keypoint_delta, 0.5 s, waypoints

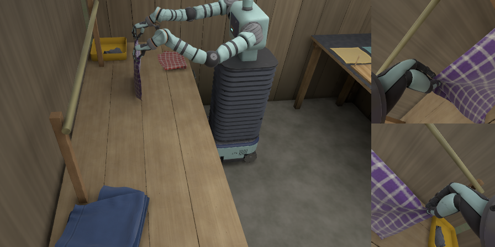R -282 798 1733, -31 95 -6, -94 -32 -13, 0, tips 9 31 104, 17 37 104, 5 44 105. L -244 800 1455, -31 95 -4, 94 31 15, 0, tips 17 -36 103, 17 -48 104, 4 -35 103. Base. Camera 1893, 2 66 75, 100 -4 0

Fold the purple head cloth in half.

R499498500498500500499500500t510537478i497479487m499487492 L499499500499499500499499500t501470481i500520490m501509494 B500500500
